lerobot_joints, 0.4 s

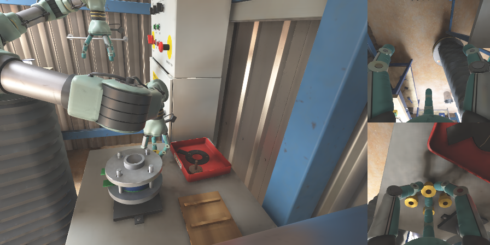R joints 75 39 -92 97 -132 96 -43, 502 -207 28, 0 0 -100, -29 -96 0, 27, tips 0 -21 146, 18 11 146, -20 11 146. L joints 117 46 -96 110 -108 119 -54, 439 221 329, 0 0 -100, 21 -98 0, 142, tips 0 82 147, 71 -41 147, -71 -41 147. Torso joints 378. Base. Camera 235 -782 462, 51 74 -43, 84 -54 5
{"right_j1.pos": 75.0, "right_j2.pos": 39.2, "right_j3.pos": -92.2, "right_j4.pos": 96.6, "right_j5.pos": -132.2, "right_j6.pos": 95.5, "right_j7.pos": -43.2, "right_grip.pos": 19, "right_thumb_x.pos": 0.0, "right_thumb_y.pos": -21.2, "right_thumb_z.pos": 146.2, "right_index_x.pos": 17.5, "right_index_y.pos": 10.7, "right_index_z.pos": 146.3, "right_middle_x.pos": -19.8, "right_middle_y.pos": 11.3, "right_middle_z.pos": 145.9, "left_j1.pos": 116.7, "left_j2.pos": 45.7, "left_j3.pos": -95.5, "left_j4.pos": 109.6, "left_j5.pos": -108.3, "left_j6.pos": 119.0, "left_j7.pos": -53.9, "left_grip.pos": 100, "left_thumb_x.pos": 0.0, "left_thumb_y.pos": 82.0, "left_thumb_z.pos": 146.6, "left_index_x.pos": 71.1, "left_index_y.pos": -41.0, "left_index_z.pos": 146.5, "left_middle_x.pos": -71.1, "left_middle_y.pos": -41.0, "left_middle_z.pos": 146.5, "t1.pos": 378.0, "forward.pos": 0.0, "left.pos": 0.0, "turn_left.pos": 0.0}

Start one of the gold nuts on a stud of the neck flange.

{"right_j1.pos": 75.9, "right_j2.pos": 39.5, "right_j3.pos": -92.1, "right_j4.pos": 97.2, "right_j5.pos": -131.7, "right_j6.pos": 96.3, "right_j7.pos": -43.5, "right_grip.pos": 8, "right_thumb_x.pos": 0.0, "right_thumb_y.pos": -11.2, "right_thumb_z.pos": 142.2, "right_index_x.pos": 5.5, "right_index_y.pos": 2.7, "right_index_z.pos": 139.3, "right_middle_x.pos": -6.8, "right_middle_y.pos": 4.3, "right_middle_z.pos": 139.9, "left_j1.pos": 116.8, "left_j2.pos": 45.7, "left_j3.pos": -95.5, "left_j4.pos": 109.6, "left_j5.pos": -108.3, "left_j6.pos": 119.0, "left_j7.pos": -53.9, "left_grip.pos": 100, "left_thumb_x.pos": 0.0, "left_thumb_y.pos": 82.0, "left_thumb_z.pos": 146.6, "left_index_x.pos": 71.1, "left_index_y.pos": -41.0, "left_index_z.pos": 146.5, "left_middle_x.pos": -71.1, "left_middle_y.pos": -41.0, "left_middle_z.pos": 146.5, "t1.pos": 378.0, "forward.pos": -0.1, "left.pos": 0.0, "turn_left.pos": 0.0}
